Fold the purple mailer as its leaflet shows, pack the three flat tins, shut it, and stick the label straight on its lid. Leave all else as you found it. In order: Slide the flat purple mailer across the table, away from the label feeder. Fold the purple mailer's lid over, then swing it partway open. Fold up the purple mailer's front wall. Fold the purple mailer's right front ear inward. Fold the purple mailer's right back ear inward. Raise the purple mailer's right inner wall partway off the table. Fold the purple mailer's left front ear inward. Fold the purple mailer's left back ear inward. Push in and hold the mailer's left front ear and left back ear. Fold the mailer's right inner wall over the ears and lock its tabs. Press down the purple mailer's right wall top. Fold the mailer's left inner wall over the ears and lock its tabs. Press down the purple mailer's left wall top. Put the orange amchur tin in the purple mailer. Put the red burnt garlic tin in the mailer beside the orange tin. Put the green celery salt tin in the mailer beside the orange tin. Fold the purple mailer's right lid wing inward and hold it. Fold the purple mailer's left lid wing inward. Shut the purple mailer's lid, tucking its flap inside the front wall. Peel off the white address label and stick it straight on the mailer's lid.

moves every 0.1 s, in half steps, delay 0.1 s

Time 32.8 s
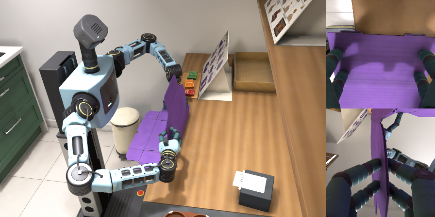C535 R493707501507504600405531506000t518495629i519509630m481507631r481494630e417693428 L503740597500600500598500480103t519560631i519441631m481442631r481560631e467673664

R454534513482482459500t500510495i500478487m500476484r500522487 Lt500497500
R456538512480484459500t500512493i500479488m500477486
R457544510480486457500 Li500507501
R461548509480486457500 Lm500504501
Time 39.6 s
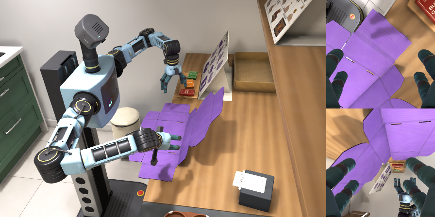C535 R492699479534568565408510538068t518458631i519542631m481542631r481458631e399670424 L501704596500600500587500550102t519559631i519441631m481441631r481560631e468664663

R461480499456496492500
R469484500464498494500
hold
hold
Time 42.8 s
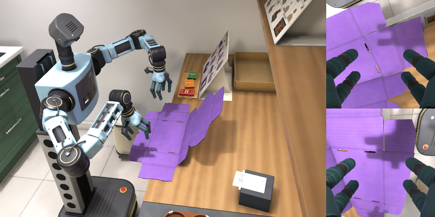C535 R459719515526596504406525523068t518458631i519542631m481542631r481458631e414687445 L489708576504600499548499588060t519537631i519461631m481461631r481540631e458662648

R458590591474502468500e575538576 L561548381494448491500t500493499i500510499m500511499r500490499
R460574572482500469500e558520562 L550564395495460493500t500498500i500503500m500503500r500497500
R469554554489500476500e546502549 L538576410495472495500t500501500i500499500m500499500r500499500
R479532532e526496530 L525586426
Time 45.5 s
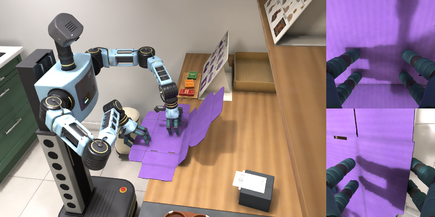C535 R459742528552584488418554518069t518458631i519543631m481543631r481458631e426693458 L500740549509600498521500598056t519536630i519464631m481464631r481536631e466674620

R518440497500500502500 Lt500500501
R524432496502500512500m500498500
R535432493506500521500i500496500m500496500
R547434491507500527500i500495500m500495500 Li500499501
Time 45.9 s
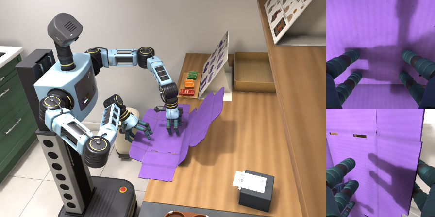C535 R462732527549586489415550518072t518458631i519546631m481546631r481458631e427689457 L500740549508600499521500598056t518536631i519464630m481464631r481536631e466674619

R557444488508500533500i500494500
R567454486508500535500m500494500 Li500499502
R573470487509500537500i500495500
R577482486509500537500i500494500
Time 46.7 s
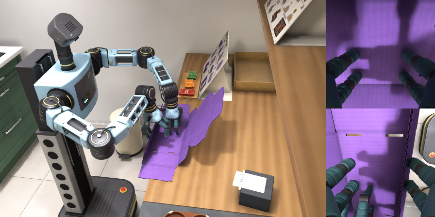C535 R483726523515599497403515521070t518458631i519544631m481544631r481458631e432684462 L500739549508600498521500598056t518536631i519464631m481464631r481536631e466674619

R549524489m500493500
R537524493500500500500 Lt501501501
R524518496i500494501
Li500498501
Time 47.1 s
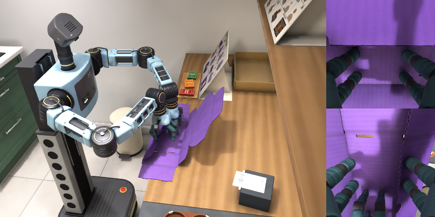C535 R489729521512599497403513521069t518458631i519543631m481543631r481458631e433685465 L500739549508600498521500598056t518536631i519464631m481464631r481536631e466674619

hold
Rm500492501 L498518502
Rm500491501
Ri500491500 Li500498500
Ri500490500 Lt501501500
Rm500490500
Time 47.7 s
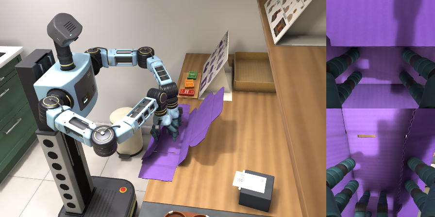C535 R489729521512599497403512521070t518458631i519544631m481545631r481458631e434685465 L500739549508600498521500598056t519536631i519463631m481464631r481536631e466674619

R496500501i500489500m500489500
R478488504
R459480510499500492500m500489500 Lt500502500
R441474513498500488500i500491500e485490474
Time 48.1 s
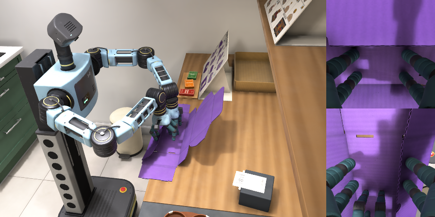C535 R487728522513599497403514521065t518458631i519539631m481539631r481458631e433684464 L501739549508600498521500598056t519536631i519463631m481464631r481536631e466674619

R428472515497502482500m500494500e480490467
R419474515496508480500i500498500m500498500e480490469 Lt500502501
R420476509502516487500i500501500m500501500
R431474500508528499500i500504500m500503500 Li500498501
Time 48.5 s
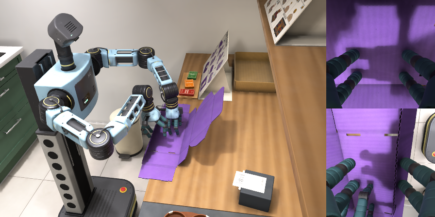C535 R476723524523597495406524524060t518458631i519534631m481535631r481458631e430683459 L500740549508600498521500598056t519536631i519464631m481464631r481536631e466675619

R442472492514536510500i500507500m500504501
R449472489515542518500i500507500m500504501
R453472486518544519500m500505500e481480475
R455474486518546519500e478476471
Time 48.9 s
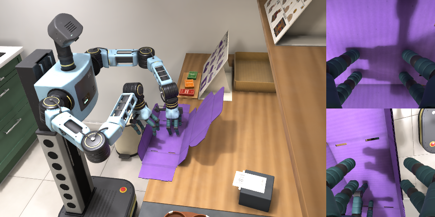C535 R467719522517599499412515545067t518458631i519541631m481539632r481458631e427682455 L500739549508600498521500598056t519536631i519464631m481464631r481536631e466674619

R456476482518546519500 Li500498502
R458480479516546519500
R461486475515546518500m500501500
R464492470515548516500
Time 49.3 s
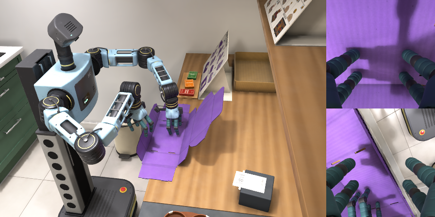C535 R460715519508600506425502566068t518458631i519542631m481542631r481458631e422680450 L500739549508600498521500598056t519537631i519464631m481464631r481536631e466674620

R465498466514548512500 Li500497501
R468502461512550512500
R472506458512550510500
R474508458510550510500
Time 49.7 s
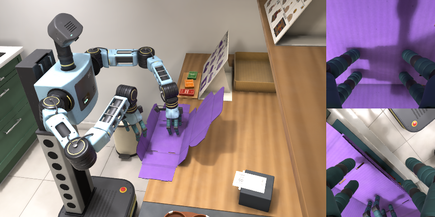C535 R455715513504599512446492584068t518458631i519542631m481542631r481458631e414680444 L500739549508600498521501598056t519537631i519464632m481464631r481536631e466674620

R474508458510548510500
R474508458510548508500
R474508458510548508500
R476508458512548508500 Li500496500
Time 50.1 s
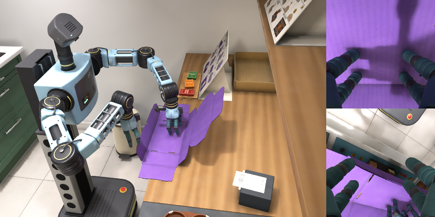C535 R451717506504599516472485595068t518458631i519542631m481542631r481458631e404680438 L500739549508600498521500598056t519537631i519464631m481464631r481536631e466674620

R474510458512548510500
R474510458512550510500
R474516458510550510500
R476524458510548508500
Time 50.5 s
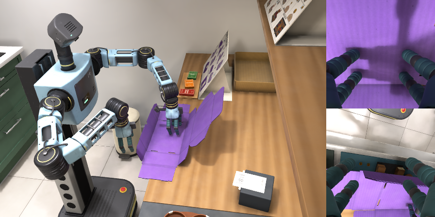C535 R447718499504597522500478598068t518458631i519542631m481542631r481458631e391678434 L500739549508600498521500598056t519537631i519464631m481464631r481536631e466674619

R479546463509542506500
R485572474507530505500
R492584487
R495580495500508502500
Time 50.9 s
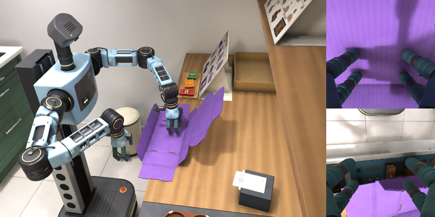C535 R444728494505597526519474595068t518458631i519542631m481542631r481458631e382677432 L500739549508600499521500598056t519537631i519464631m481464631r481536631e466674619

R498558498
R498532500
Li500496501
hold
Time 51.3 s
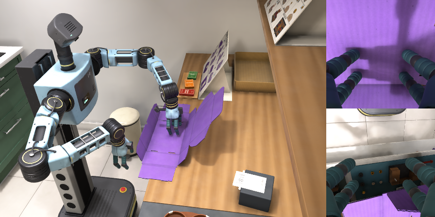C535 R443735494505597525521474594068t518458631i519542631m481542631r481458631e381678432 L500739549508600499521500598056t519537631i519464631m481464631r481536631e466674619

Li500495501
R500500502
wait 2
R503500504
hold
R503500504
hold
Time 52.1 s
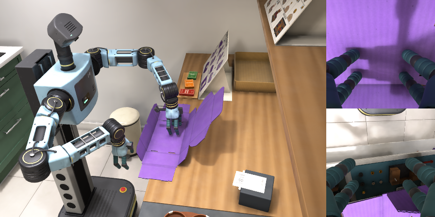C535 R444736494506597525520474594068t518458631i519542631m481542631r481458631e381679432 L500739549508600499521500598056t519536631i519464631m481464631r481536631e466674619

hold
R520500500
R544500496
R574498493
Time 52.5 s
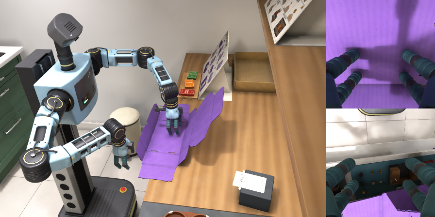C535 R446736494505597525520474594068t518458631i519542631m481542631r481458631e383680433 L500739549508600499521500598056t519536631i519464631m481464631r481536631e466674619

R592498491
R601498498498500500500 Li500495502
R603498509496500501500
R600498524494500499500 Li500494502
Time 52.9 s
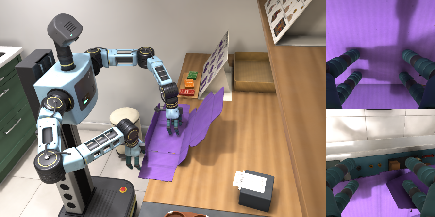C535 R461736492504597525520475595068t518458631i519542631m481542631r481458631e396685436 L500739549508600498521500598056t519537631i519464631m481464631r481536631e466674620

R593496540490502500500 Li500494501
R579496555488502500500
R563496566486502501500m500502499
R542500574484500501500
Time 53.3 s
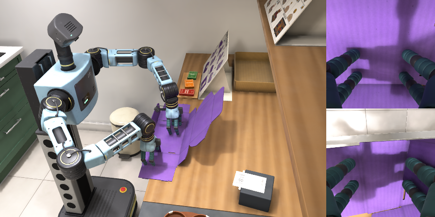C535 R475735499503598520521480596067t518458631i519541631m481542631r481458631e412688444 L500739549508600498521500598056t519537631i519464631m481464631r481536631e466674620

R520502576482500501500m500501500
R498508567482500501500 Li500493501
R484512556484500501500i500502500
R477514543486500503500i500503500
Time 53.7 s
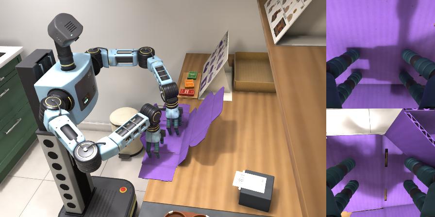C535 R477736510502599510521489597067t518458631i519541631m481543631r481458631e421689452 L500739549508600498521500598056t519536631i519464631m481464631r481536631e466674620

R478514533488500502500 Li500494500
R481510520
Lt500503501
Ri500502500
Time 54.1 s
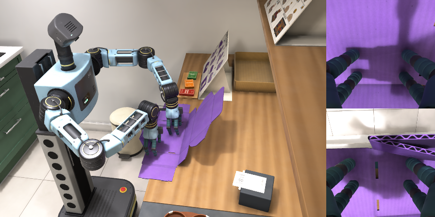C535 R474738514501600505521495598068t518458631i519542631m481543631r481458631e423690454 L500739549508600498521500598056t519536631i519463631m481464631r481536631e466674620

R502498500
R514492487506500499500
R529484472512500498500
R548482451517498495500
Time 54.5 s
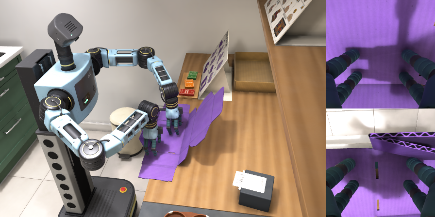C535 R475737512502600508521492597069t518458631i519543631m481543631r481458631e422690453 L500739549508600499521500598056t519536631i519463631m481464631r481536631e466674619

R561486434519494492500
R557488410514484485500
R545492392505474481500i500499500 Li500494501
R532490378497466474500 Lt500504500
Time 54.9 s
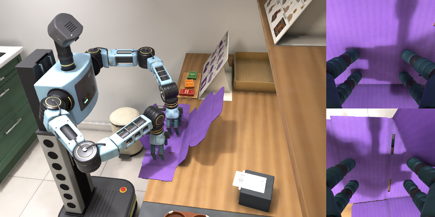C535 R485735497508598516511483598069t518458631i519543631m481543631r481458631e418688448 L500739549508600499521500598056t519536631i519463631m481464631r481536631e466674619

R528490375495462472500
R527490381495460470500
R529492393495460472500
R531496415495460472500
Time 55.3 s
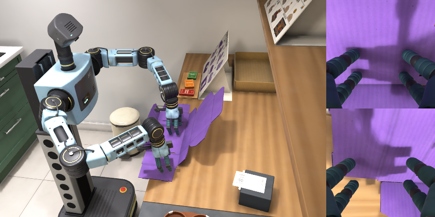C535 R489733480518597517489485598069t518458631i519543631m481543631r481458631e409686442 L500739549508600498521500598057t519537631i519464631m481464631r481536631e466674620

R533498437497460472500
R537502457499458472500
R539502466501458473500 Lt501503501
R540502472501458473500 Li500493501
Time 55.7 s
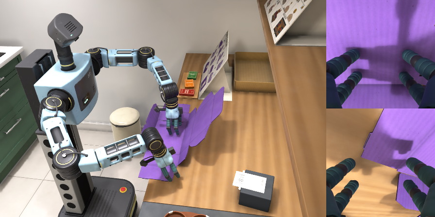C535 R495733471528593522465488593069t518458631i519543631m481543631r481458631e406686440 L500739549508600498521500598057t519537631i519464631m481464631r481536631e466674620

R540502476503458473500
R541502480503460473500
R545502481501460471500
R554502486497460472500 Lt500503501
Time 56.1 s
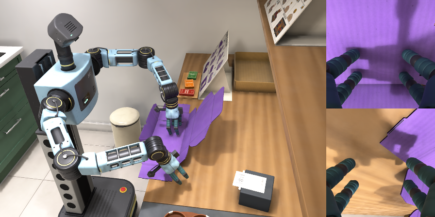C535 R502734467535588532443493582069t518458631i519543631m481543631r481458631e407688441 L500739549508600498522500598056t519537631i519464631m481464631r481536631e466674620

R564502492495460470500
R575498500492462469500
R580498506490462469500
R576498506491468471500 Li500493501
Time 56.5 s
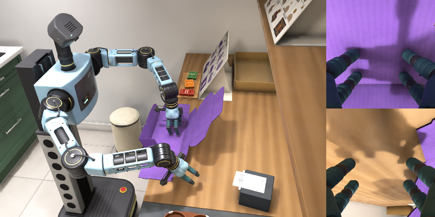C535 R513734466541583538426506567069t518458631i519543631m481543631r481458631e414690446 L500739549508600499521500598056t519536631i519464631m481464631r481536631e466674620

R564498506492474477500
R542498507493484485500
Li500492501
Lt500504500
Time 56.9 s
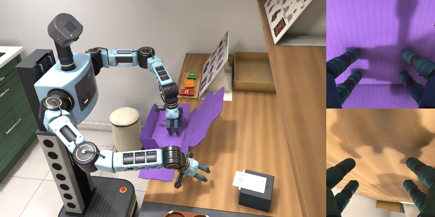C535 R521733467545580540420516557069t518458631i519543631m481543631r481458631e420690451 L500739549508600499521500598056t519536631i519464631m481464631r481536631e466674619

hold
hold
R500500502
R504500511
R509500529
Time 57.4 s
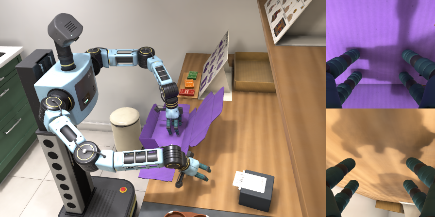C535 R522733467545580540420517557069t518458631i519543631m481543631r481458631e421690451 L500739549508600498521500598057t519537631i519464631m481464631r481536631e466674620

R513500548
R515500560498498500500
R501500559498500502500
R476500547499502506500
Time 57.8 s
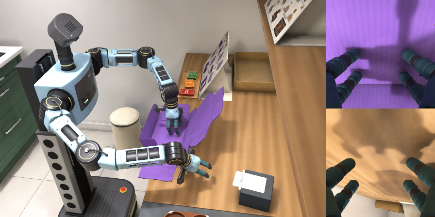C535 R524733474545580539420517557069t518458631i519543631m481543631r481458631e423690454 L500739549508600498521500598057t519537631i519464631m481464631r481536631e466674620

R449500534500508510500 Li500492500
R433500524501512514500
R427500524501518518500e456490461
R425502526500526524500
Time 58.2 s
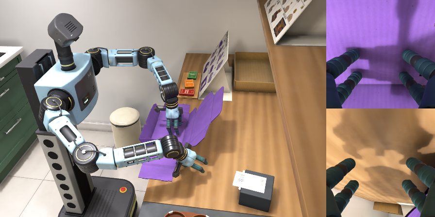C535 R516733479543583537422513561069t518458631i519543631m481540631r481458631e416690448 L500739549508600498521500598057t519537631i519464631m481464631r481536631e466674620

R430502529501532528500 Lt500503501i500491501
R436500530501538528500m500503500
R445498532501540528500
R452498535501540528500
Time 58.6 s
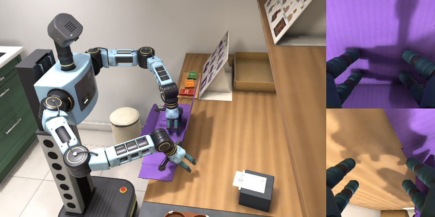C535 R505733483537588531433502574069t518458631i519543631m481541631r481458631e412688444 L500739549508600499521500598057t519536631i519464631m481464631r481536631e466674620

R458498536501542526500m500502499
R463498539501542526500m500502499
R467498541500544524500 Li500491501
R473498542500544522500
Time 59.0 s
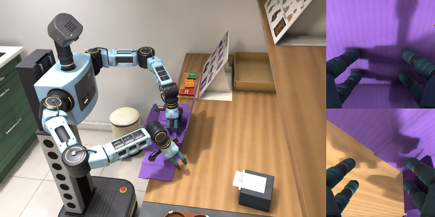C535 R498733489530593523452493588069t518458631i519543631m481542631r481458631e413687445 L500739549508600499521500598057t519536631i519464631m481464631r481536631e466674619

R480498544500544520500m500502500
R484498546499544518500
R488500547499546516500
R493502548499546516500
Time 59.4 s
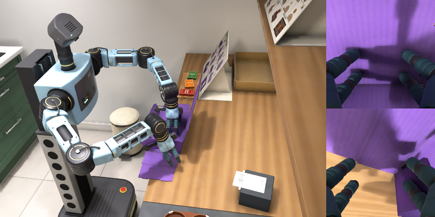C535 R495733495524596516477489597069t518458631i519543631m481542631r481458631e417687447 L500739549508600498521500598057t519536631i519464631m481464631r481536631e466674620

R499504549501546514500
R505508548501546514500
R513512546499544514500
R520516545497540515500
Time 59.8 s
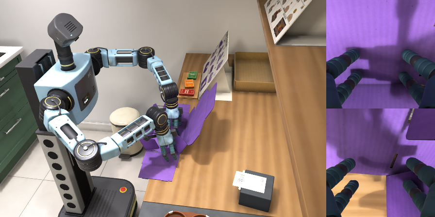C535 R494734503519598511504488599069t518458631i519543631m481542631r481458631e423688453 L500739549508600498521500598057t519536631i519463631m481464631r481536631e466674620

R526518540494530513500
R528520531492518512500
R524516518492508510500m500502501
R516510509
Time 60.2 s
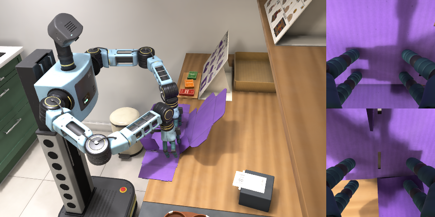C535 R498737508513599505520492598069t518458631i519543631m481543631r481458631e430689462 L500739549508600498521500598057t519536631i519463631m481464631r481536631e466674619

hold
hold
Lt500505500
R500502502m500500499
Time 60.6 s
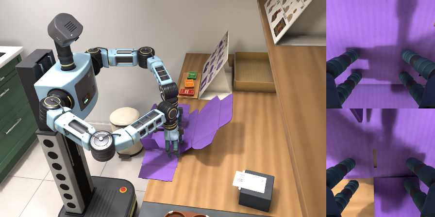C535 R499738509511599503521494598069t518458631i519543631m481544632r481458631e431688463 L500739549508600498521500598057t519536631i519463631m481464631r481536631e466674620

R498500500
R489490494m500499500
R474478489502500502500 Li500492501
R456480494503500508500
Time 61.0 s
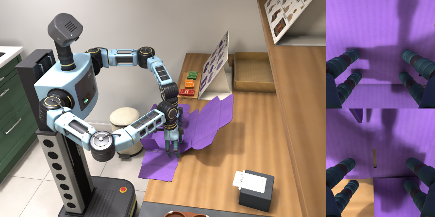C535 R498737509511599503521494598069t518458631i519543631m481543631r481458631e430688461 L500739549508600498521500598057t519536631i519463631m481464631r481536631e466674620

R446486506504500513500m500499500
R444482514503498518500 Lt500505501
R452466517503498516500
R465436510504498511500
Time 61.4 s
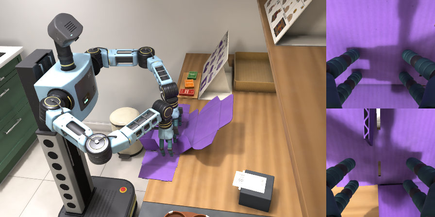C535 R490734509505600505521494598069t518458631i519543631m481542631r481458631e428688459 L500739549508600498521501598057t518537631i519464631m481464631r481536631e466674620

R477412498505500505500
R477408472510500500500
R469418445515502495500
R458444414521502490500
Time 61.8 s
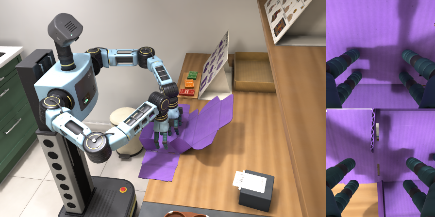C535 R486721508503600509521490597069t518458631i519543631m481542631r481458631e426684454 L500739549508600498521500598057t518536631i519463631m481464631r481536631e466674620

R448468392524502487500
R439490379526502485500
R432506376527502483500
R427526381527504483500
